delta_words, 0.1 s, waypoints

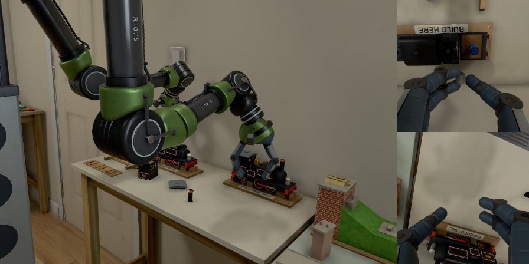R 161 321 813, 0 100 0, -96 0 27, 46, tips 0 -32 145, 12 31 147, -12 31 147. L -102 319 1240, 2 100 -1, -68 2 74, 6, tips 0 12 145, 12 -12 146, -12 -11 146. Base. Camera 452, 1 25 97, 100 -4 0

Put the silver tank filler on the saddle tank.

R right 1 up 1 close 1t500501500i500500500m500500500 L right 15 up 4 near 34 tipnear 1 cw 2 close 6t500496498i500504498m500502499 B500500500
